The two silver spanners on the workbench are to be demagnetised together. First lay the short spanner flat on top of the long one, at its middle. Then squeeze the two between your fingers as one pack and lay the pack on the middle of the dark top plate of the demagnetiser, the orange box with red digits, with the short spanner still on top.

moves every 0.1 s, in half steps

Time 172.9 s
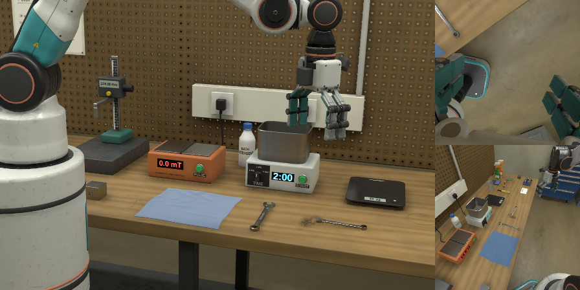C516 R553578550500600500546500411120e446463557

R498496500500500500460
R501502506500504500460
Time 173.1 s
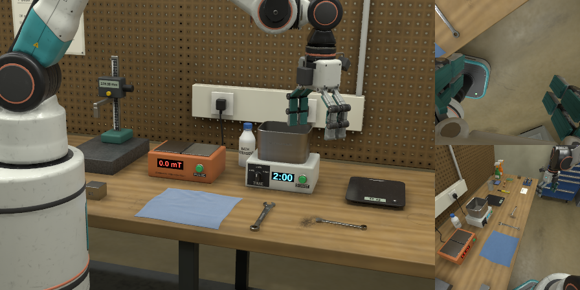C516 R553578550500600500545500411120e446463557

R504508516500510500460
R513518530500516500460
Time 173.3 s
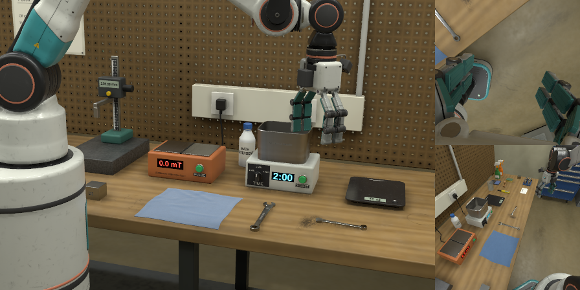C516 R554580553500600500541500409092e448464557

R523530543500522500460
R532542556500526500463
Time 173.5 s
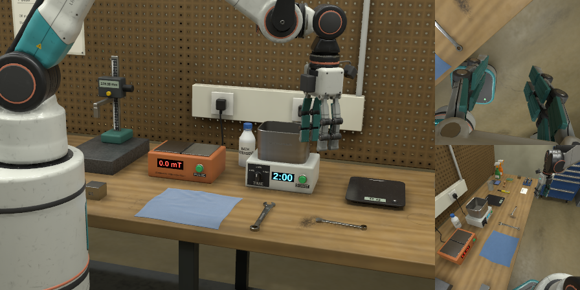C516 R557584558500600500532500405059e451466559

R538550569500528500500
R539556573500528498500
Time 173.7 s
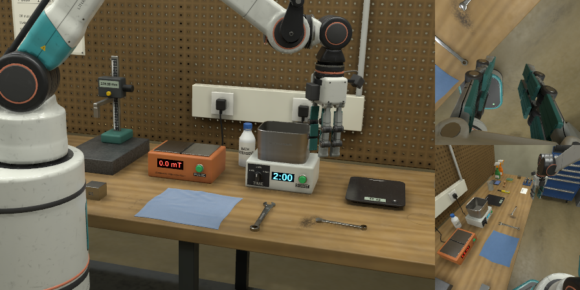C516 R562591566499600500521500402045e457470562

R539556573500528498500
R539558571502528500500
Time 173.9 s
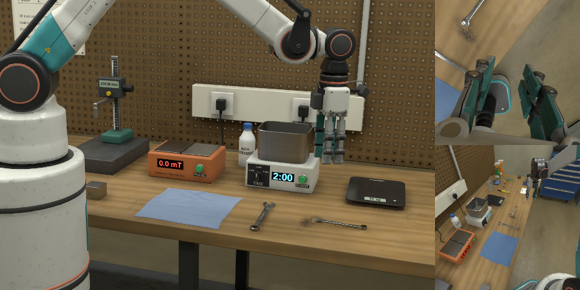C516 R567598574500600499510500401045e463475565

R538560569502528500500
R538564567500526498500
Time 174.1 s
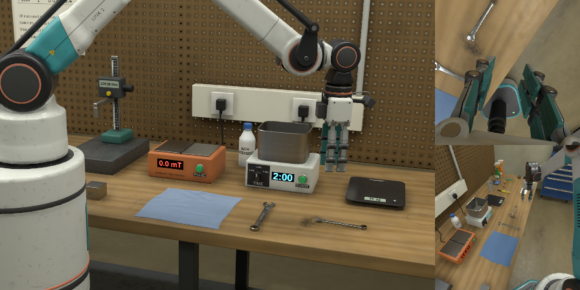C516 R572605582500600500499500400045e469481568

R536566565500526498500
R533570562502528500500
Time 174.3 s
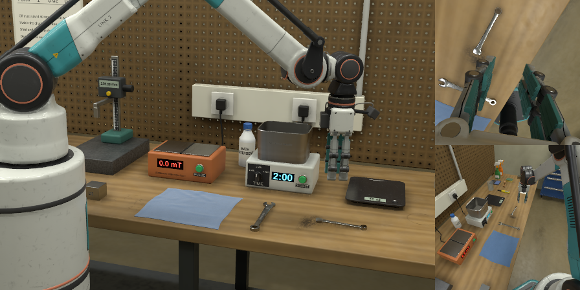C516 R576613589500600499489499401045e475488572

R532574556502528500500
R530578552500528498500
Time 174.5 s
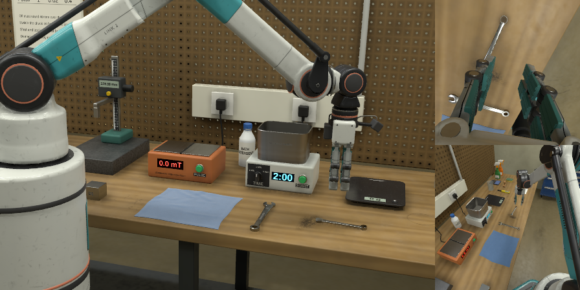C516 R580622595500600500478500402045e480496576

R525582545500528498500
R517578536502524500500
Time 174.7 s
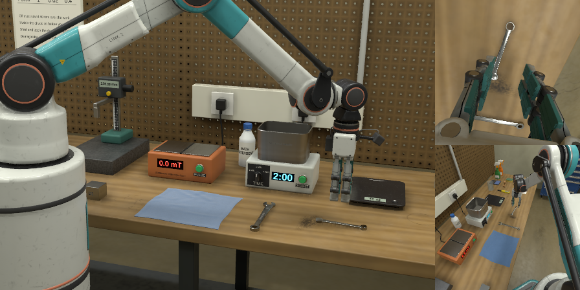C516 R582632600500600499468499405045e485504579

R511568523502522500500
R506550515500516500500
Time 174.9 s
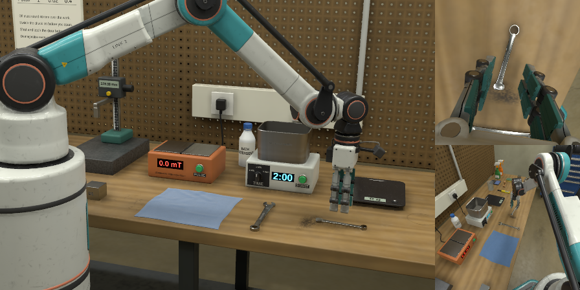C516 R584640602499600500460500408045e488511581

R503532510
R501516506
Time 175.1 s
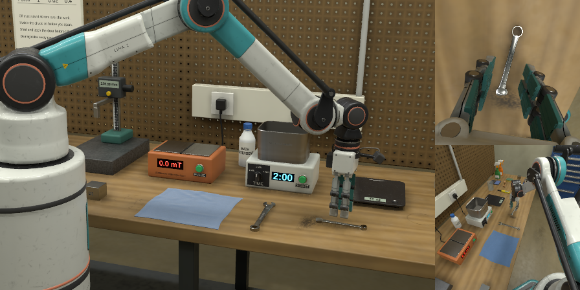C516 R584643603499600500459499409045e489514582

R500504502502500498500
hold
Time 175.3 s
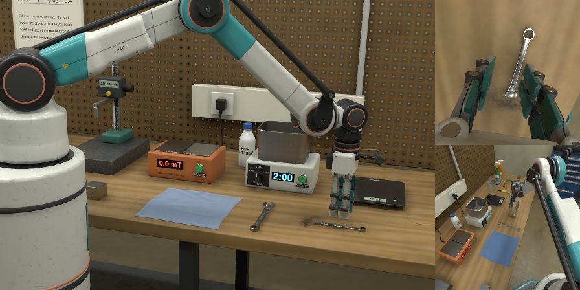C516 R584643604500600500459500409045e489515582

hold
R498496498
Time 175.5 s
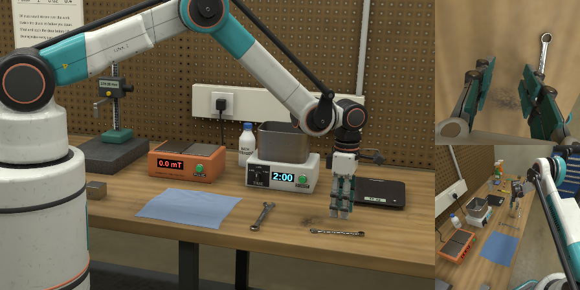C516 R584643604500600500459500409045e489515582

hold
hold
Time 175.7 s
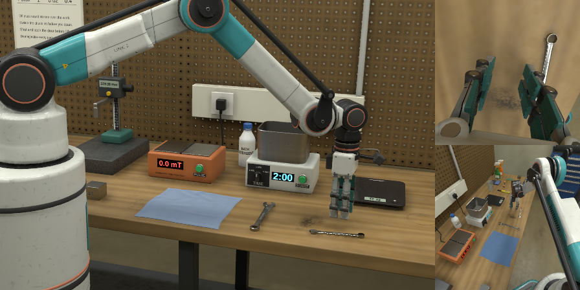C516 R584643603500600500459500409045e489515581

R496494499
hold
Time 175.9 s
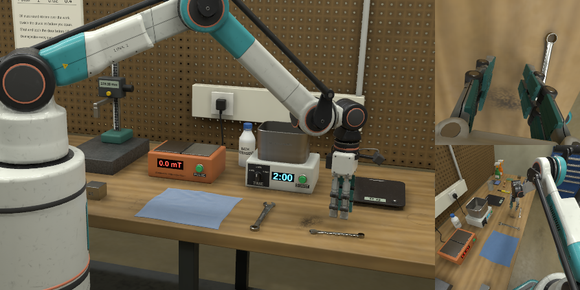C516 R584643603500600500459500409045e489514581

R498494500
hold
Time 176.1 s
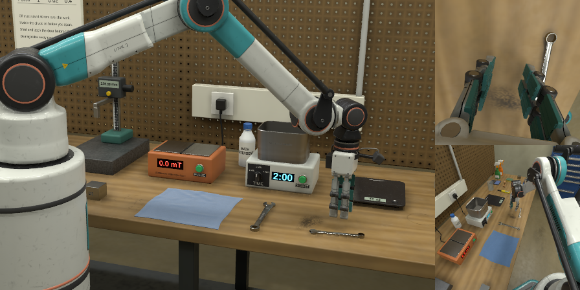C516 R584643603500600500459500409045e489514581

hold
R495498491500496500500
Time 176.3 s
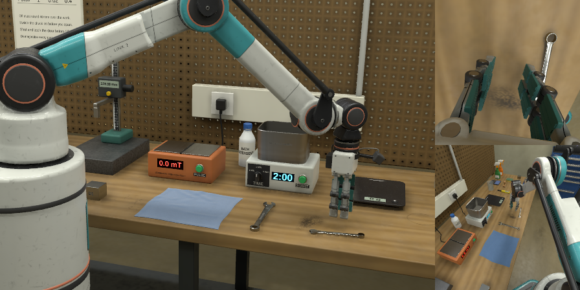C516 R584643603500600500459500409045e489514581

R489498481500490500500
R485496464500482500500
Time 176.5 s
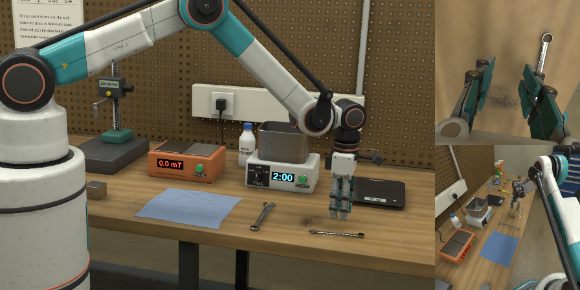C516 R583643600500600500464500407045e489513580

R479496451500478500500
R476498447500480500500
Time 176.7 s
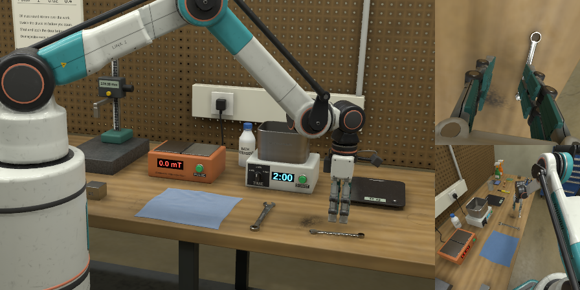C516 R580643594500600500472500404045e488511578

R479498453500482500500
R485498464
